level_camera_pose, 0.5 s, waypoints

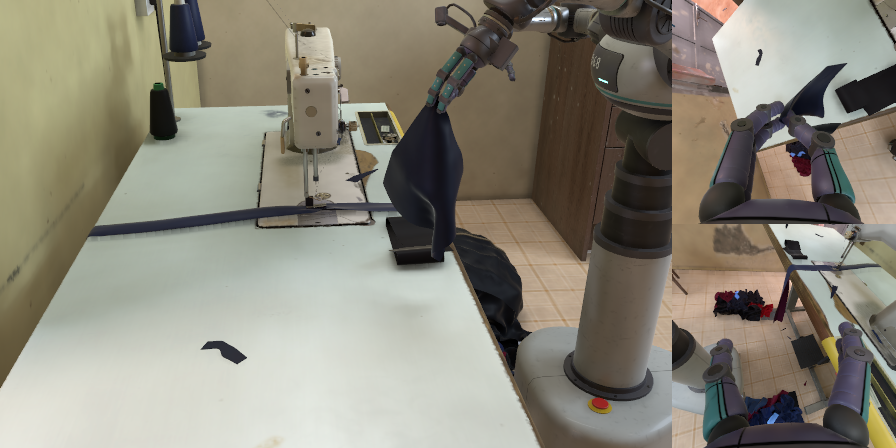R 311 336 1432, -29 44 -85, -95 -26 19, 83, tips 0 -50 96, 8 49 97, -8 49 97. L 120 225 801, -58 78 -21, 37 48 80, 0, tips 0 3 98, 8 -6 98, -8 -3 97. Camera 1232, 0 43 90, 100 1 0
R578584608471544415405474519083t500500500i500500500m500500500 L530556450442578479537548580000t500500500i500500500m500500500

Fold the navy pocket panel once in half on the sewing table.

L533559432440569460546571553000t500493497i500507497m500505498
